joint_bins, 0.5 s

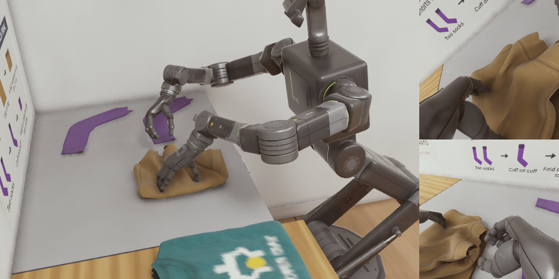R joints 59 48 -41 107 70 -63 54, 548 -141 884, -8 62 -78, 100 6 -6, 31, tips 15 23 124, 21 70 126, 4 70 125, -13 71 121, -28 73 109. L joints 105 30 -106 106 53 -67 83, 550 68 821, 1 0 -100, -100 7 -1, 95, tips 16 9 123, 21 -97 126, 4 -106 126, -13 -107 122, -28 -104 102. Torso joints 190. Base. Camera 799 1396 1746, -22 -84 -50, -96 29 -5

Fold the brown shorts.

124 118 122 127 114 132 134 84 128 128 128 128 128 128 128 129 128 128 128 128 128 128 128 128 128 128 128 128 128 128 246 127 128 128 128 128 128 128 128 128 128 128 128 128 128 128 128 128 128 128
